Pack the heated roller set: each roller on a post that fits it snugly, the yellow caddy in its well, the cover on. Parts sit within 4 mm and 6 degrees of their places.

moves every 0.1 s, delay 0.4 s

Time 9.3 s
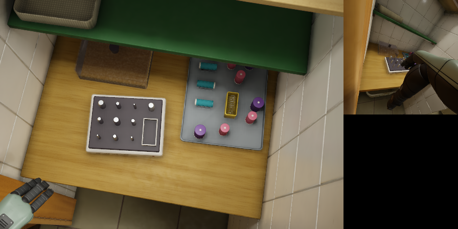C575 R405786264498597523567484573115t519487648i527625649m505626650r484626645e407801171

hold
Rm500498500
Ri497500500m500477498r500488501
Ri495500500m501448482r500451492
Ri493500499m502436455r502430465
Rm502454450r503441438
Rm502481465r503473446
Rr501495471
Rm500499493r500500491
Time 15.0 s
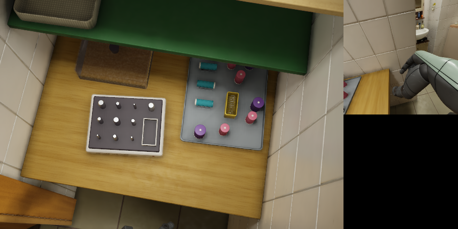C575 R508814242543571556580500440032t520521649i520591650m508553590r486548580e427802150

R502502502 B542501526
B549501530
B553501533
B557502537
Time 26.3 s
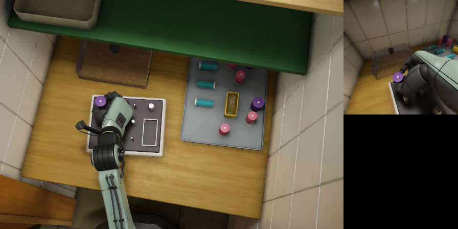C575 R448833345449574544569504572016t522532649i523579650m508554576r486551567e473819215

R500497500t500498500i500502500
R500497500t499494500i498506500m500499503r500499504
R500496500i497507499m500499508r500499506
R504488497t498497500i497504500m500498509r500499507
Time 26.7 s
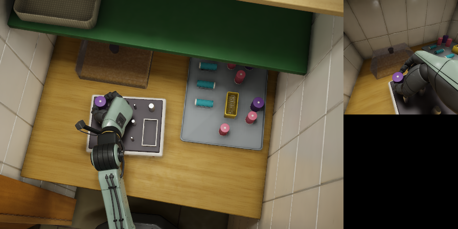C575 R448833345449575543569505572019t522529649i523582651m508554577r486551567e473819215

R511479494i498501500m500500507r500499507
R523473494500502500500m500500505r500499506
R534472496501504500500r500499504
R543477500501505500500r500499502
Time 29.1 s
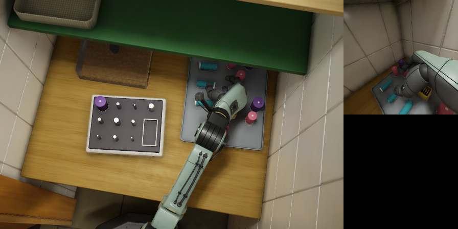C575 R547828360476571566594501534027t520524649i520588650m508552589r487548579e492813239

R504502502500501500500
hold
R499500500
hold
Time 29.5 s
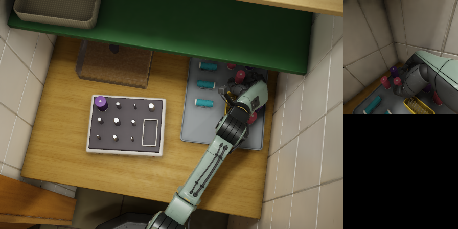C575 R563832365479571568596500529027t520524649i520588650m508552589r487548579e498810245

hold
R499508504
R497516508
R497519510
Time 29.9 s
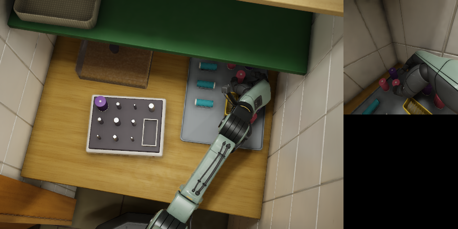C575 R563833365480571568596500528027t520524649i520588650m508552589r487548579e498810245

R497517509t500502500i500497500
R498513506t500505500i501493500
R499507503t500505500
R499503501t500505500i501493500
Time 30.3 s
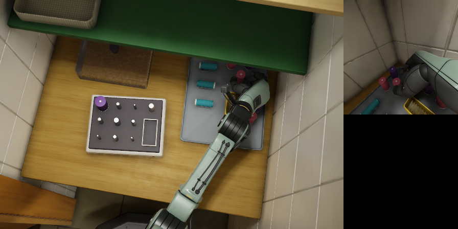C575 R563837367480571568596500528027t520524649i520588650m508552589r487548579e498810246

Rt500504500i500493500
Rt500504500i500494500
Rt499504500i500493500
Rt500501499i501497499
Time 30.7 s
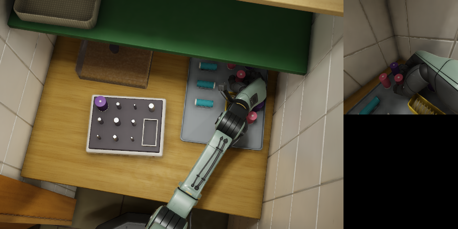C575 R562842370480571568596500528019t520529649i521582650m508552589r487548579e498809247

Rt500507498i501491497m500500499r500500499
Rt501515496i502486495m500500496r500500496
R500498500t502519495i503483494
R496488499m500500496r500500496
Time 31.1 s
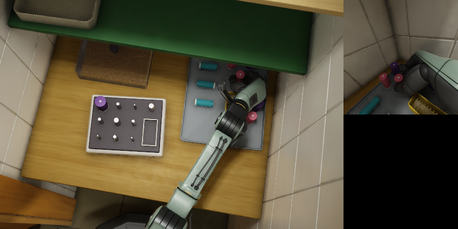C575 R562842370480571568596500528014t519532649i521576651m508552589r487548579e498809247

R488478497500499500500m500500496r500500497
R473474492500498500500m500500496r500500497
R459476489500496500500m500500496r500501497
R452480487500495500500
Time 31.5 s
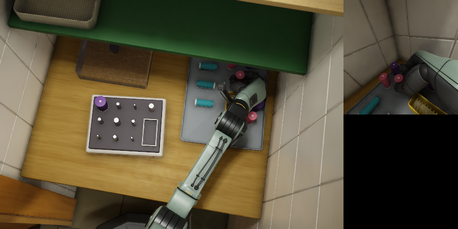C575 R562841370480571568596500528012t519532648i521574650m508552586r487548576e498810247

R449483487500494500500m500500496r500501497
R449486487500494500500
R449488487500494501500t503518496m500501497r500501497
R448490487500493501500
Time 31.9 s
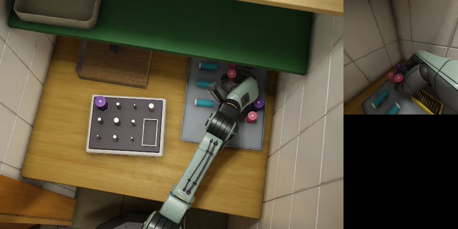C575 R548831366478571567595500532012t519533648i522574650m508553581r487549572e491813241

R448490487500493500500
R447491487500493500500m500501499r500502499
R447491487500494501500
R447492486500494501500
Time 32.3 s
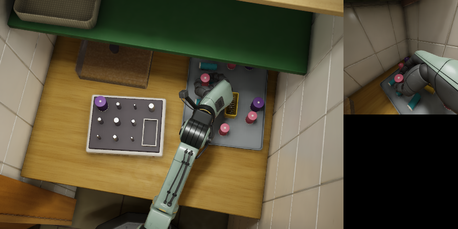C575 R526825360472571565592500539012t519533648i522574650m508553577r487550569e483817232

R448493486500493500500
R447493487500493501500
R447494487499493501500
R447496487500494500500
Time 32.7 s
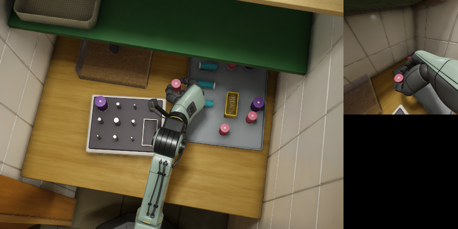C575 R502820354467571563588499547013t520533648i522575650m508554576r486552567e477818224

R448499487500494501500
R456503489
R467508491500497500500
R481507495500498500500t504518495
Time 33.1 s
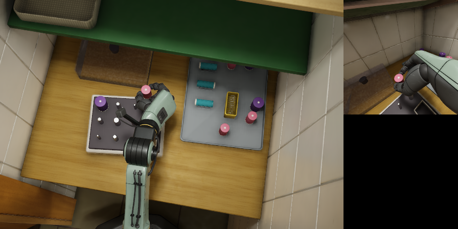C575 R479817348462571559584499555013t520533649i522575650m508554576r486552567e474819218

hold
hold
hold
R500508501499500501500t503527492i503475491m500500501r500499501
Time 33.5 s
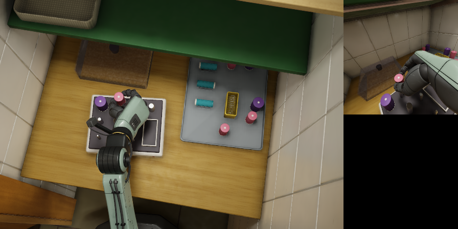C575 R461819344459571558581499559013t520533649i522575650m508554576r486552567e474819214

R501517501498500501500t504533488i505468487
R501520501t504534487i506468486
R500519500499500500500t504534487i506466485m500500499
R500523499i506466485r500501499
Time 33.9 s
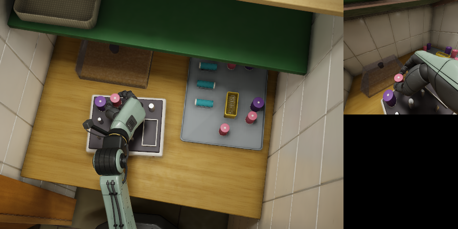C575 R461820344458571557581500559012t521533648i522575650m508554576r486552567e474819214

R500524500
R500520501
R500513500t502526491i504473490
R500507499t501509498i502491498
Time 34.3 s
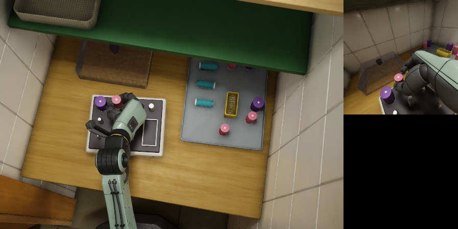C575 R461828344458571556581502559011t521534648i523575650m508554576r487551568e474819211

R500504500t499500500i501501500
R500502501
R500500501t499500500i500501500
R500499500i500501500
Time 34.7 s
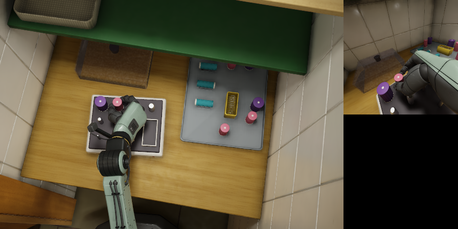C575 R461833344458571557581501559012t522534648i521575650m508554575r487552567e474819210

R500498500t499498500i499503500
R500498501t499494500i498508500m500499504r500498504
R501496500t498494500m500498508r500498506
R504487495t499497500i499504500m500498509r500499506
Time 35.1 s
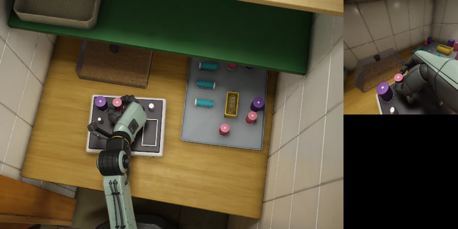C575 R461833344458572556581502559015t522531649i522577650m508554575r487552567e474819210

R509477490500502500500t499501500m500499508r500499507
R518469486500506500500m500500503r500499506
R526466484500510500500m500500503r500498505
R535470484500514500500m499500503
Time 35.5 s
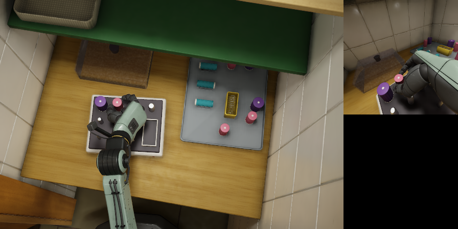C575 R461831344458572556581502559023t520526649i520584650m508552581r487550572e474819210

R542477486500517500500t500499500i500501500
R546486489500518499500t500497500i500503500m500501502
R549493491500518499500m500501501
R550500493500518499500
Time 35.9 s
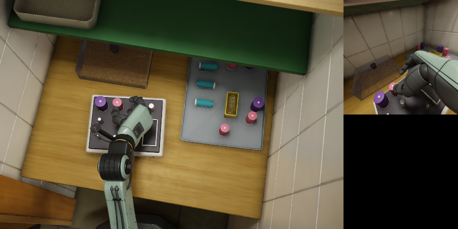C575 R471818338464571560587502549022t520528649i520585650m508552587r487548579e474819210

R551505495500518499500
R550509496500518499500
R550511497500519499500
R550513499500519499500
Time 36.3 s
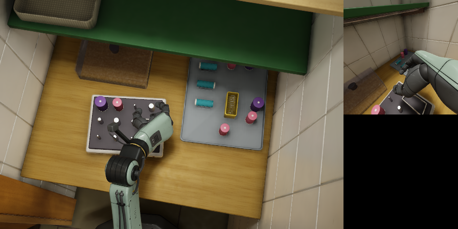C575 R492812333481571568597501525026t520525649i520587650m508552590r487548579e474819210

R549515500500518499500
R549515499500518499500
R549515500500519499500
R549516500500519499500
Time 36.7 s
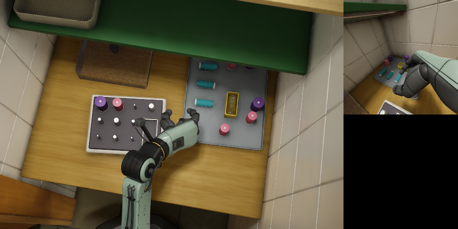C575 R515816331501571570600501498026t520525649i520588650m508552590r487548579e475819214

R549516500500518499500
R549516501500518499500
R548516501500516499500
R542516501500511500500
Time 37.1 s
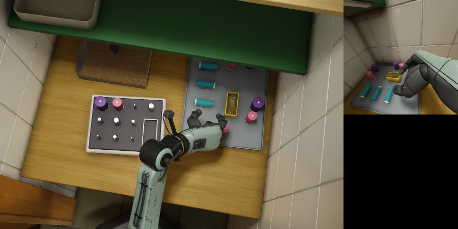C575 R537823330519571568596501472026t520525649i520588650m508552590r487548579e477819222

R533514501500506500500
R519508501
hold
hold
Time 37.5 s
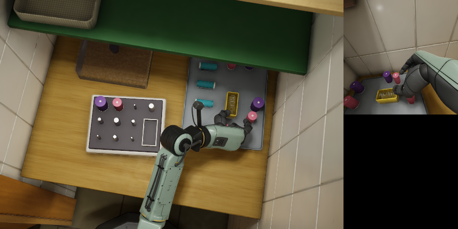C575 R559830330535571561587500450026t520525649i520588650m508552590r487548579e482817231

hold
hold
hold
R503508503
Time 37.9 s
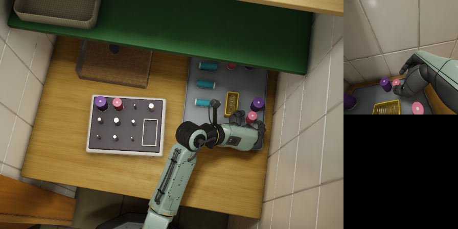C575 R566833330537571560585500447026t520525649i520588650m508552590r487548579e484816233

R505516506
R505519508
R504518507t500503500i500497500
R503513505t500506500i500494500
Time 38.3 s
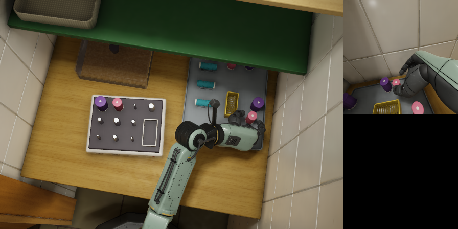C575 R566834331537571560585500447026t520525649i520588650m508552590r487548579e484816233

R502507503
Rt500505500i500494500
Rt500504500i501494500
Rt500504500i501494500
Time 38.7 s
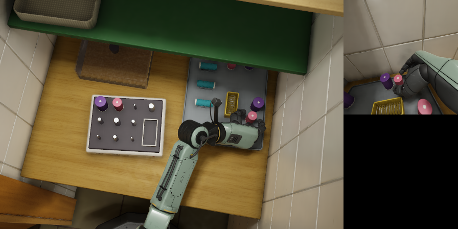C575 R568842334537571560585500447022t520527649i520585650m508552590r487548579e485816235

R500500500t500504500i501494500
Rt500504499i500495499
Rt500510497i501489496m500500497r500501497
Rt501517495i502483494m500499496r500500496
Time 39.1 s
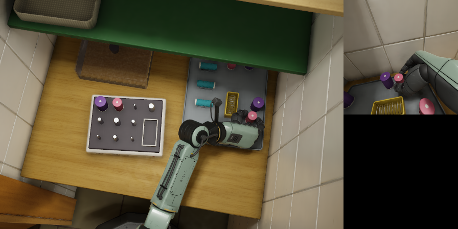C575 R568842334537571560585500447014t520532649i521579651m508552590r487548579e485816235

R500498500t502518495i503483495m500500496
R499487500t502518495m500500496r500500497
R495474500500499500500m500500496r500500497
R484466500500495500500i502483494m500500496r500500497
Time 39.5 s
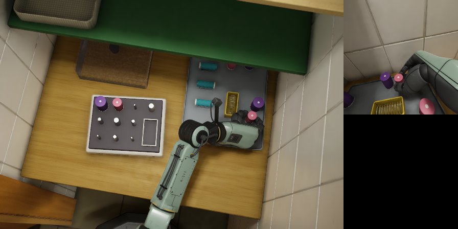C575 R568842334537571560585500447012t519533648i521576650m508552587r487549577e485816235

R472463498500491500500i502482494m500500496r500501497
R462467497500487500500t503517496m500500496r500501497
R455476497500484500500
R451483498500483500500m500501497r500501497
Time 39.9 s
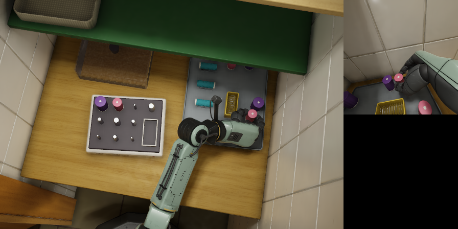C575 R565833334535571561586500450011t519535648i522577650m508552582r487548573e484816235

R449488498500483500500
R449492498500483500500
R449494498500483500500t504517495i502483495m500501499r500502499
R448496498500482501500
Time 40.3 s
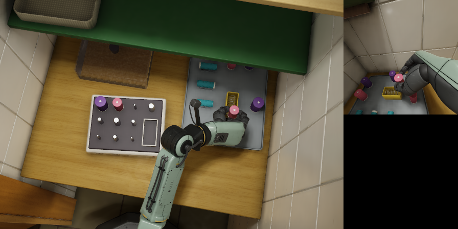C575 R546821333521571567595500470011t519534648i521577650m508553578r487549570e479818226

R447498499500482501500
R447500499500483500500
R448501499500483500500
R448501499501482501500
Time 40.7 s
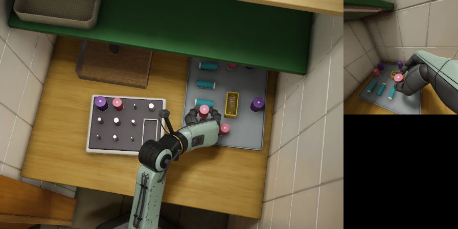C575 R522818333504571570600500494012t520535648i521577650m508554576r487552568e475819216

R448501498500482501500
R447501498500483501500
R447501499500483501500
R447502500500482501500
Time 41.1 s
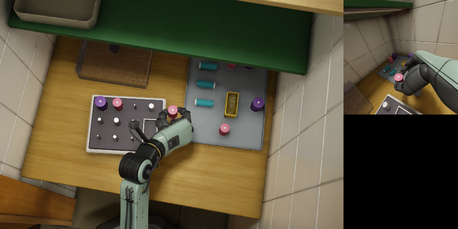C575 R498817333487571569598499520012t520535648i521577650m508554576r487552568e474819207

R447502500500482501500
R447503499500484501500
R449503499500486501500
R455504499500490500500
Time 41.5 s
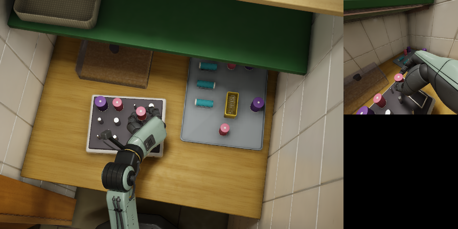C575 R475818332470571563590500544012t520535648i521577650m508554576r487552568e475819203

R463505499500495500500
R478504500500497501500
R493502500
hold
